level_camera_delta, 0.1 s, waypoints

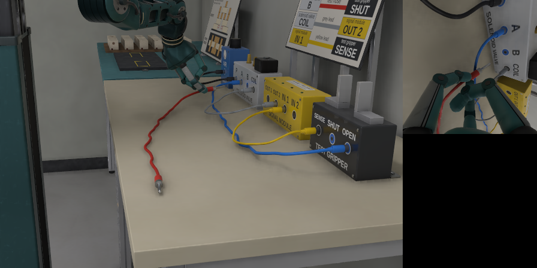R 9 274 1364, 59 80 9, 66 -42 -62, 12, tips 0 -6 147, -19 -11 99, -13 8 151. Base. Camera 1145, 0 29 96, 100 -1 0

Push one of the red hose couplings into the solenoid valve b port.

R518497505500499499488t500508495i500500500m507496497 B500500500
